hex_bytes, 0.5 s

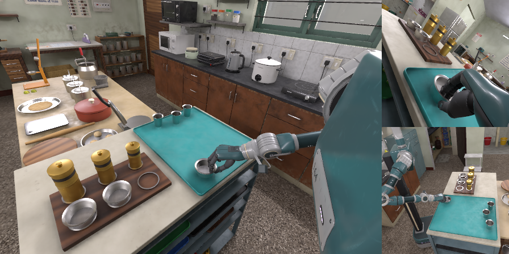R 117 530 493, -37 93 6, -91 -38 18, 3, tips 15 37 125, 24 56 126, 6 54 126, -10 40 66, -22 39 59. Base. Camera 559, 3 56 83, 100 -5 0

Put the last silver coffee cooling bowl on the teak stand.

81487972B800800800FFF80F8AD7D87F17E97E98037A17E18008017D280980D7DC800800800
